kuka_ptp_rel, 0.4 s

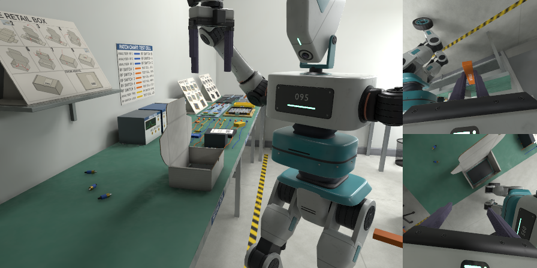R joints 145 23 -106 68 -45 114 -33, 413 -151 424, 0 0 -100, -99 14 0, 108. L joints 85 86 -84 79 -48 90 -88, 414 434 126, 11 -67 -73, 99 16 0, 23. Torso joints 287. Base. Camera 1021 482 461, -64 -72 -26, -74 67 -1

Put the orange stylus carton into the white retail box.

R: PTP_REL {A1 0.04, A2 0.13, A3 0.01, A4 0.16, A5 0.01, A6 0.00, A7 0.04}
L: PTP_REL {A1 -0.03, A2 -0.17, A3 -0.01, A4 -0.10, A5 -0.02, A6 -0.07, A7 0.03}
L: GRIP(14.3)
SET_base({forward -0.9, left 0.0, turn_left -9.58})
